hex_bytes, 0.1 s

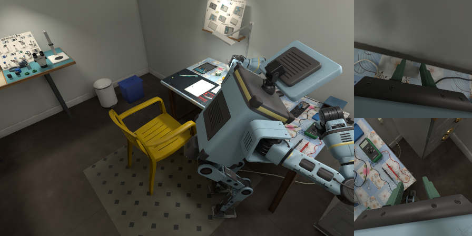R 694 799 667, 34 94 8, 22 0 -98, 50. L 799 990 1560, 45 79 42, 67 1 -74, 37. Base. Camera 1035, -4 66 75, 100 6 0

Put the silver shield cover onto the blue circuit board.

8008008008008008008A9800800800800800800AE3800800800
